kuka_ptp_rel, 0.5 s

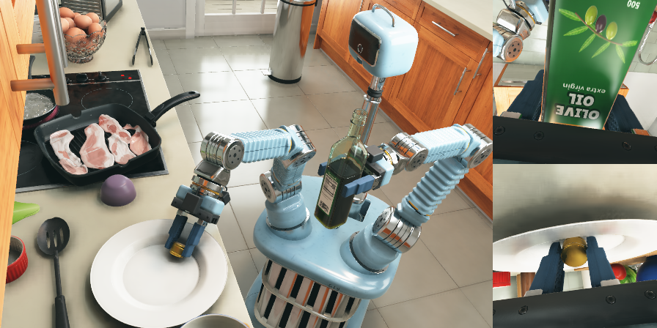R joints 127 -43 92 55 41 65 -18, 674 -209 938, 71 -1 -70, 1 100 0, 31. L joints 4 -18 36 106 -5 9 -3, 449 32 1080, 86 -50 0, 50 86 0, 66. Torso joints 232. Camera 1199 140 1670, -72 -30 -62, -45 89 10

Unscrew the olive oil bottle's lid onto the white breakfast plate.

R: PTP_REL {A1 0.42, A2 0.02, A3 0.05, A4 -1.08, A5 -0.03, A6 0.74, A7 0.38}
R: GRIP(21.3)
L: GRIP(56.1)
